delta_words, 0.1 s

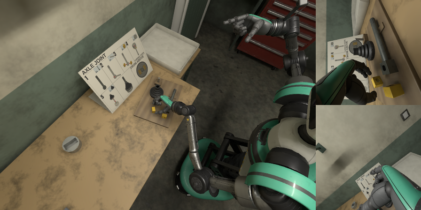R 346 381 544, -83 17 -53, -54 3 84, 72, tips 15 -12 123, 15 106 124, 6 43 75, -10 40 66, -22 39 60. L 65 811 405, -71 70 -13, 18 0 -98, 45, tips 15 -17 124, 24 -76 125, 6 -77 125, -10 -40 66, -21 -39 60. Base. Camera 867, 8 88 46, 100 -9 0

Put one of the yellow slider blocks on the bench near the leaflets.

R right 0 tipaway 0 close 1t500500500i500500500m500500500r500500500l500500500 L left 4 down 16 cw 1 open 1t500500500i500500499m500500500r500500499l500500499 B500500500
